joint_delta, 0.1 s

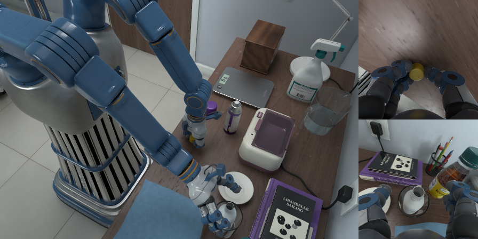R joints 4 67 -5 86 8 -37 57, 708 -198 946, 87 -6 -49, 3 -98 18, 95, tips 0 -60 116, 15 58 117, -16 58 118. L joints -33 84 -37 80 36 33 132, 513 28 825, 0 0 -100, 77 -64 0, 17, tips 0 21 116, 15 -19 117, -16 -19 117. Torso joints 292. Camera 721 -500 1631, -28 56 -78, 88 47 1

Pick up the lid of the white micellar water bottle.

R519500519505477489523501t500500500i500500500m500500500 L488476494520496508499486t500496498i499504498m501503499
